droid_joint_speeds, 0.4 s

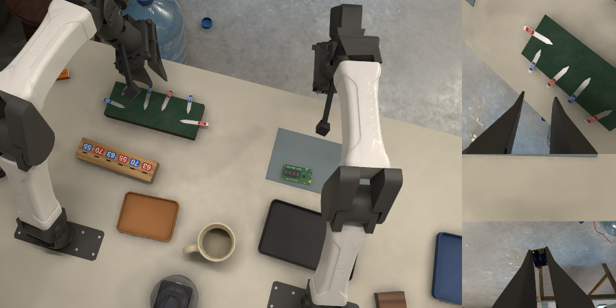R joints 13 42 54 65 91 0, 531 -198 91, 32 5 -95, -22 98 -2, 17. L joints 7 28 71 73 67 32, 437 166 134, 8 -41 -91, -38 83 -41, 36. Camera 115 -81 943, 24 5 -97, 27 -96 1

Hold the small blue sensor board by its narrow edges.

[0.34, -0.79, 0.95, -0.71, 0.07, -0.67, 0.79, 0.22, 0.09, -0.14, -0.22, -0.63, 0.88, 0.52]
